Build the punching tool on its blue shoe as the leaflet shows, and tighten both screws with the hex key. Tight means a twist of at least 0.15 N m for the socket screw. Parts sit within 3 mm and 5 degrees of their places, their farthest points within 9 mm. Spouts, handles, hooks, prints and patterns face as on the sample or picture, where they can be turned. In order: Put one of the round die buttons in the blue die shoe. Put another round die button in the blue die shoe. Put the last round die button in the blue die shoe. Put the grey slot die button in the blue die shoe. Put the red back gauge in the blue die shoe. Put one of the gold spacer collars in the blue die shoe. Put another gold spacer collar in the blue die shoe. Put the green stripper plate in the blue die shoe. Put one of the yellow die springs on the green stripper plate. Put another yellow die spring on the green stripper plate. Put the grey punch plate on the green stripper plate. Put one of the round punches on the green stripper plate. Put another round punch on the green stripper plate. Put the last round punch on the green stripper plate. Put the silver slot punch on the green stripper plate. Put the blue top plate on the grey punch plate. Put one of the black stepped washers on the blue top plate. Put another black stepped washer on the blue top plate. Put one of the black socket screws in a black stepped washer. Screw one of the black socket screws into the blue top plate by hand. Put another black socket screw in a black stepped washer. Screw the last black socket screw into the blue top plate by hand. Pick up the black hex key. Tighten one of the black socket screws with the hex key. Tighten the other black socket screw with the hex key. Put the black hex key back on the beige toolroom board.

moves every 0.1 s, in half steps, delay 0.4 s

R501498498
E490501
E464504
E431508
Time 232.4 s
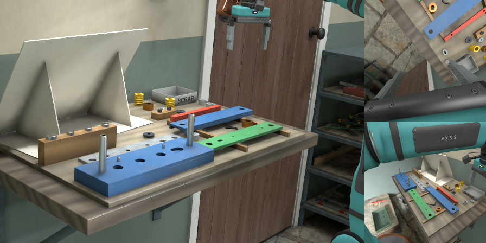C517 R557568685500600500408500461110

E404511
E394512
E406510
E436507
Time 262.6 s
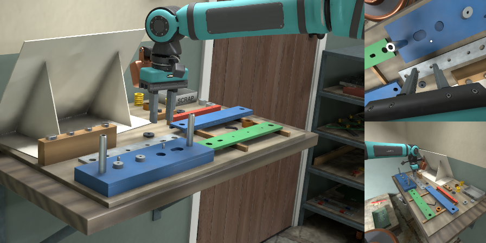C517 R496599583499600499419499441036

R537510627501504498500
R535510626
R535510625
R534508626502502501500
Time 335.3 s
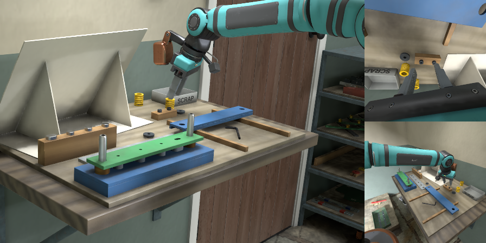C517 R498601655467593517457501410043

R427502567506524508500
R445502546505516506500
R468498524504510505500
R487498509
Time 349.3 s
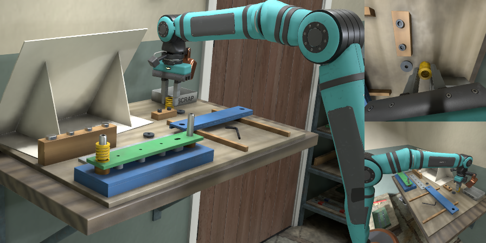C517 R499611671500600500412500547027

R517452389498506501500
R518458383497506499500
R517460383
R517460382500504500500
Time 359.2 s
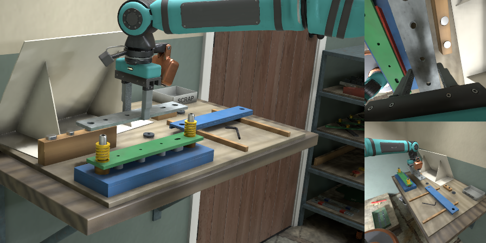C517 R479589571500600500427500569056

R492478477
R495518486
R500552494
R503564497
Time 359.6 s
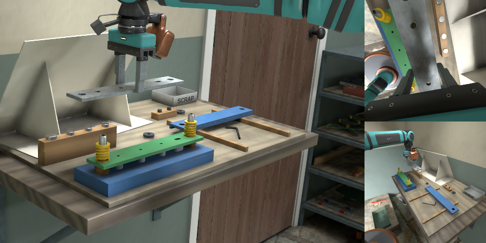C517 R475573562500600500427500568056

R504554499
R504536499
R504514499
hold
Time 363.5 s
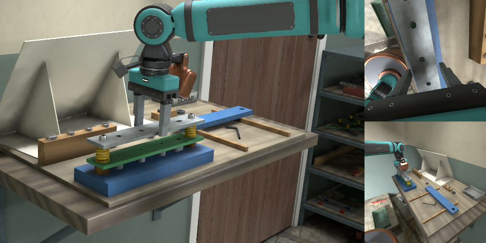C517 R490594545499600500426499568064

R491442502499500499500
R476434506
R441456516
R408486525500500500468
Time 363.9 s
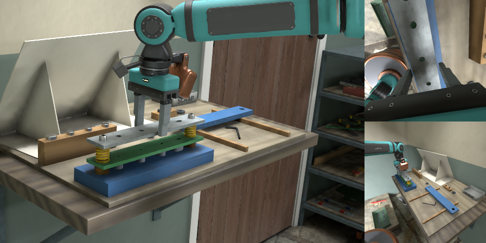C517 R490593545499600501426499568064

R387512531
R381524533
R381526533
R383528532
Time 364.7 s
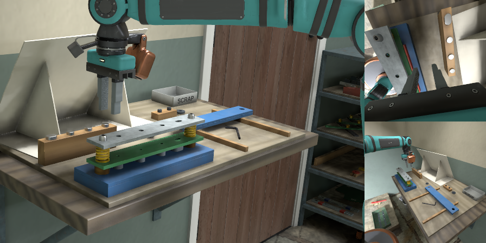C517 R460588553501600500426501568032

R493518501
R500506500
hold
hold
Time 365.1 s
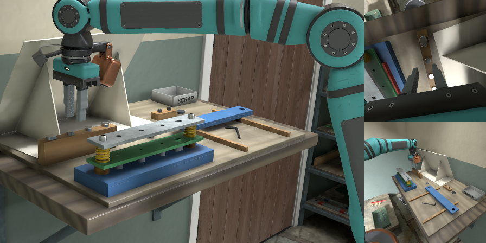C517 R444596558501600500426501568032

R501510499
R500522497
R502528496500502500500
R502524496
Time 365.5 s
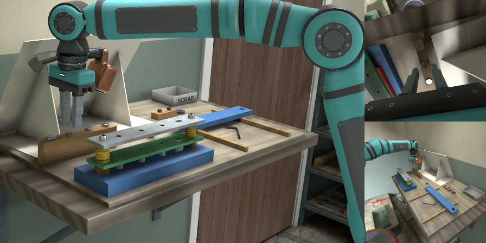C517 R444597558500600500426500568032

R503514497
hold
R503498500
R503496500500500500468
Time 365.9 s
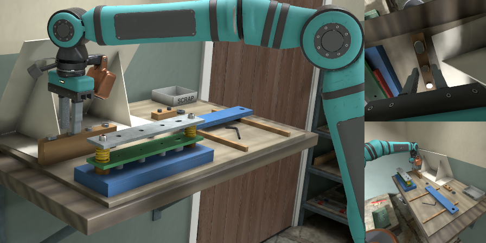C517 R443602558500600500427500568032

hold
hold
hold
hold
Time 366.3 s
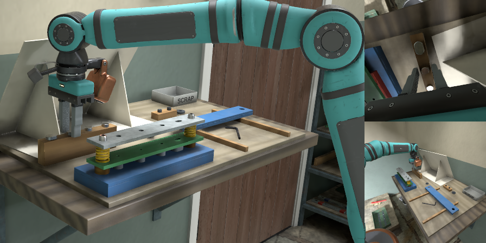C517 R443603558500600500427500568024

hold
R501480499
R501462499
R503438497
R504426499
R504418499
R506418497
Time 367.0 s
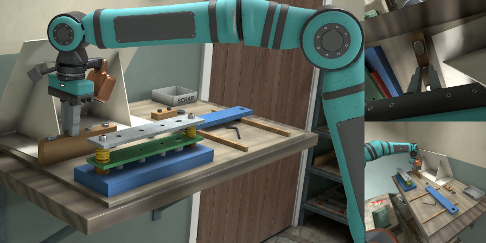C517 R443602558500600500427500568017

R520420481500498500500
R542426460500496500500
R567440434501492501500
R584458420500492500500
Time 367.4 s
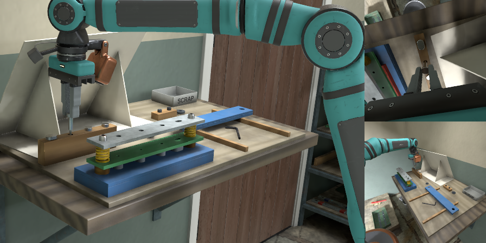C517 R443589558500600500427500568017

R593472412500492500500
R593478412500492500500
R591488415500492500500
R581498425499492498500
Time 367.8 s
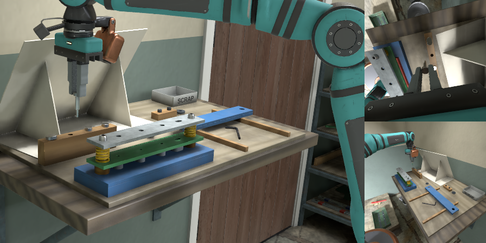C517 R452577549500600500425500566017

R557512446
R532520470
R513516487
R505508496
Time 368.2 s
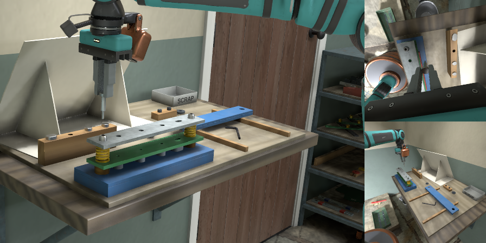C517 R468574534500600501422499562017

hold
hold
R503512500
R503526500
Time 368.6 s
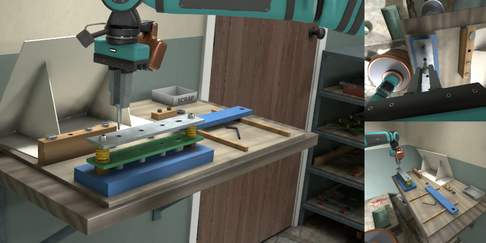C517 R474577528501600500421500561017

R503536498498498501500
R503538498
R502538499
R503538500
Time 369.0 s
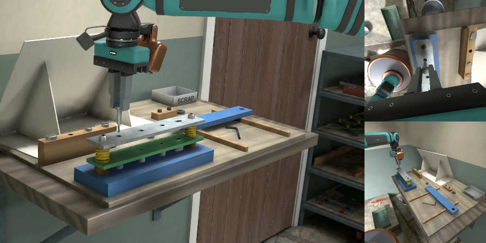C517 R474579528501600500421500561017

R503534500
R504528499
R502520499
R502514499
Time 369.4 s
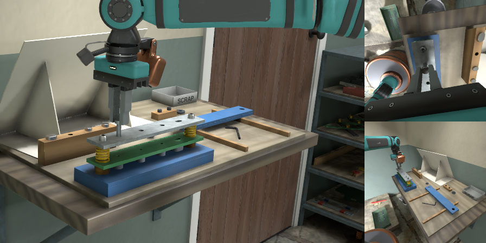C517 R474587528500600499420501560017

hold
hold
hold
R504500499500500500510
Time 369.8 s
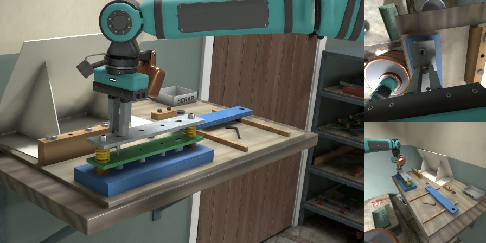C517 R474592528500600499420501560017

R504500499500500500509
R502498499
R502498499
R502490499
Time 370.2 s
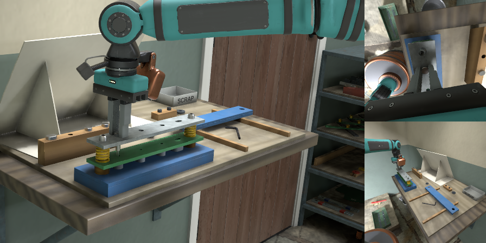C517 R474592528500600499420501560027

R503476498
R501456502
R499436508501502502500
R486446531
R471476557500504500500
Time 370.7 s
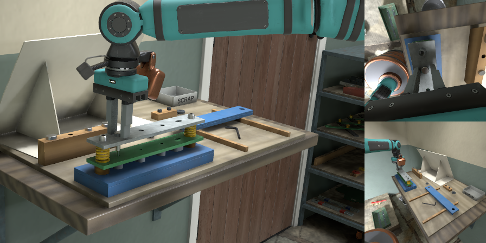C517 R474591528500600499420501560026

R455512582500506500506
R448534596500508500500
R449542599501508502500
R449544599501508502500
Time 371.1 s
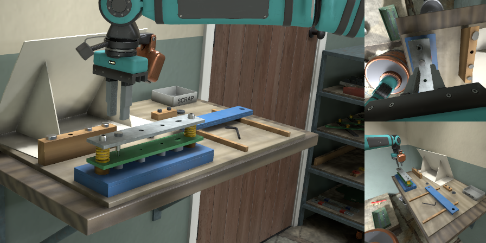C517 R471583533500600500421500561026

R452542595502506499500
R453540590502506499500
R463532573501506502500
R474522552
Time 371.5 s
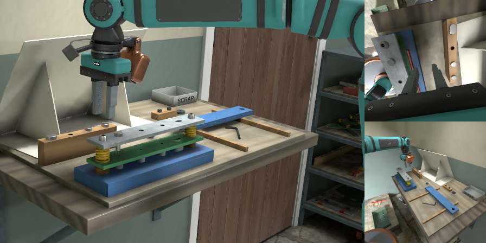C517 R461590551500600499424500565032

R489510529501502501500
R495502513
hold
hold
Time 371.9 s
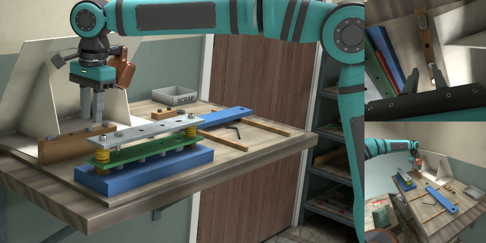C517 R453597566500600499426500568032

hold
R503510497
R502522496
R502528496
R500524497
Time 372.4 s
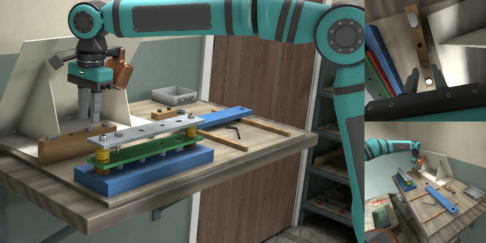C517 R452597568500600500426500568032

R501514499
hold
hold
R503496500500500500468
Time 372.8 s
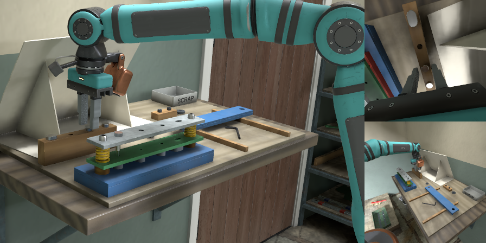C517 R452602567500600500426500568032

hold
hold
R503498497
hold
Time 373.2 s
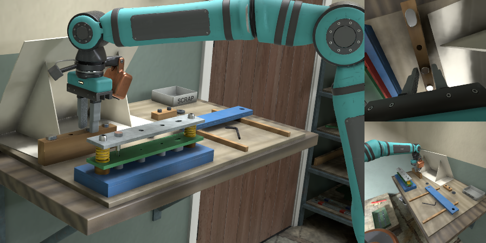C517 R452603567500600500426500568031

hold
hold
R501482499
R501462499
R503438500
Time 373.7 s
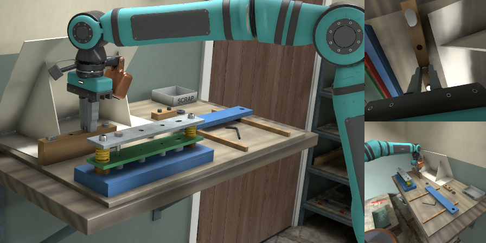C517 R452603567500600500426500568017

R503424500
R503418500
R506418495
R523420481500498500500
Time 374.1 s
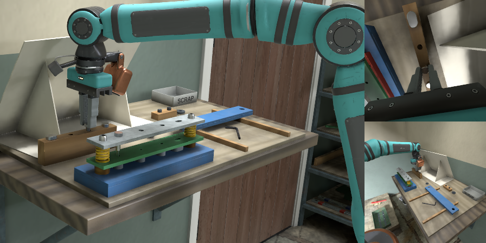C517 R452598567500600500426500568017

R545424464500496500500
R573440441500494500500
R590460427500494500500
R600472420500492500500
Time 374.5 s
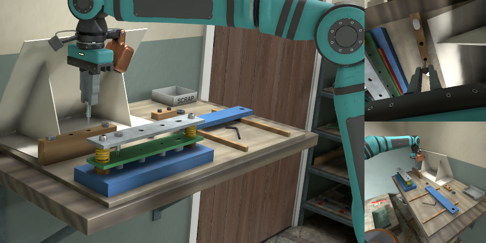C517 R453583566500600500426500568017

R601478418500492500500
R596486421500492500500
R586498429500492500500
R561512451
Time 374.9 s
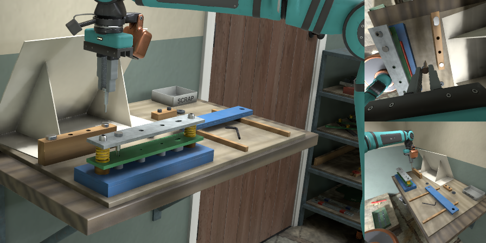C517 R468575554500600500424500565017

R535520473
R513518490
hold
hold
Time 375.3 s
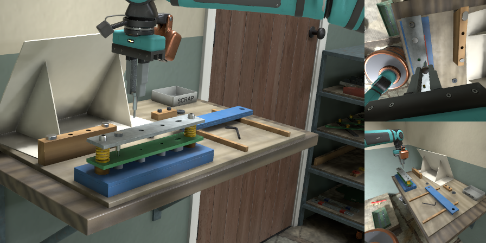C517 R484574541499600501421499561017

hold
R504512499
R504528499497500500500
R503536498
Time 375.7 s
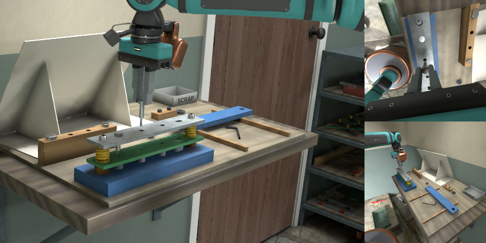C517 R485577540500600500421500561017

R502536499
R502538499
R503538500
R503534500
R504528499
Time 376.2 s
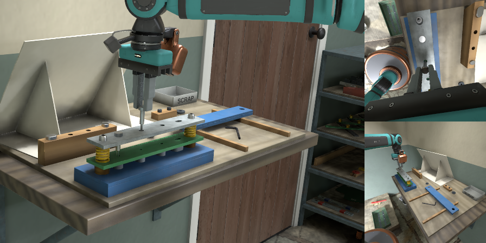C517 R485582540500600499421501561017

R502520499
R502514499
hold
hold
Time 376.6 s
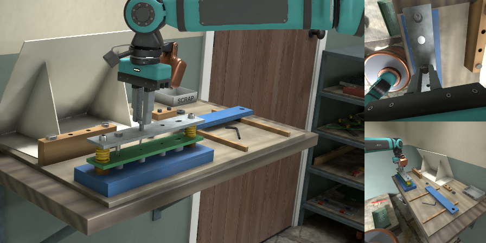C517 R485590540500600499421501561017

hold
R504500499500500500510
R504500499500500500509
hold
